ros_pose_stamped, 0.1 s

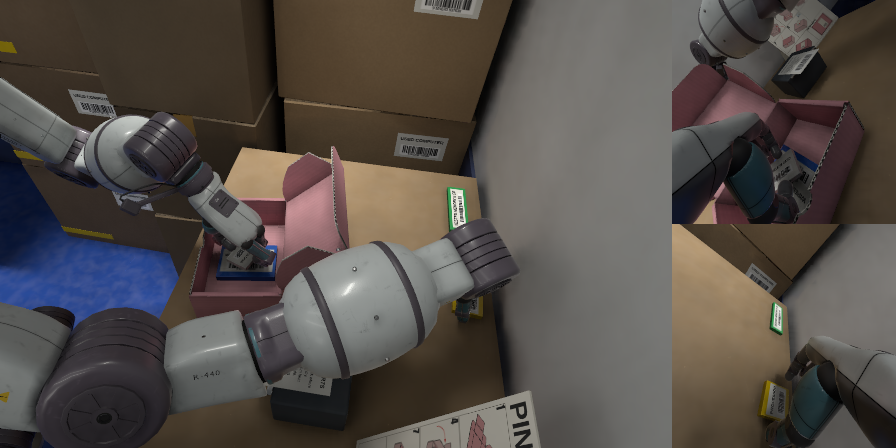R 1017 -50 775, 18 -11 -98, 58 82 1, 49, tips 22 10 153, 21 106 155, 8 54 93. L 606 71 777, 12 16 -98, -83 56 -1, 23, tips 24 -29 133, 25 -88 135, 9 -56 78. Base. Camera 689 -439 1415, 11 67 -74, 99 -11 5
right_pose: {position: {x: 1.0165, y: -0.0496, z: 0.7751}, orientation: {x: 0.301, y: 0.948, z: -0.025, w: 0.100}}
right_gripper: {position: 0.0493}
right_thumb: {thumb_x: 0.0216, thumb_y: 0.0103, thumb_z: 0.1532}
right_index: {index_x: 0.0213, index_y: 0.1059, index_z: 0.1546}
right_middle: {middle_x: 0.0085, middle_y: 0.0541, middle_z: 0.0929}
left_pose: {position: {x: 0.6062, y: 0.0712, z: 0.7767}, orientation: {x: -0.468, y: 0.878, z: 0.044, w: 0.090}}
left_gripper: {position: 0.0231}
left_thumb: {thumb_x: 0.0244, thumb_y: -0.0286, thumb_z: 0.1333}
left_index: {index_x: 0.0251, index_y: -0.0883, index_z: 0.1350}
left_middle: {middle_x: 0.0088, middle_y: -0.0559, middle_z: 0.0784}
base: {forward: 0.0000, left: 0.0000, turn_left: 0.000}

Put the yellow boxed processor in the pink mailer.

right_pose: {position: {x: 1.0163, y: -0.0485, z: 0.7585}, orientation: {x: 0.301, y: 0.948, z: -0.025, w: 0.101}}
right_gripper: {position: 0.0444}
right_thumb: {thumb_x: 0.0216, thumb_y: 0.0149, thumb_z: 0.1532}
right_index: {index_x: 0.0218, index_y: 0.1017, index_z: 0.1546}
right_middle: {middle_x: 0.0085, middle_y: 0.0542, middle_z: 0.0920}
left_pose: {position: {x: 0.6064, y: 0.0713, z: 0.7608}, orientation: {x: -0.468, y: 0.878, z: 0.042, w: 0.091}}
left_gripper: {position: 0.0078}
left_thumb: {thumb_x: 0.0249, thumb_y: -0.0326, thumb_z: 0.1323}
left_index: {index_x: 0.0256, index_y: -0.0848, index_z: 0.1340}
left_middle: {middle_x: 0.0088, middle_y: -0.0562, middle_z: 0.0779}
base: {forward: -0.0001, left: 0.0000, turn_left: 0.000}
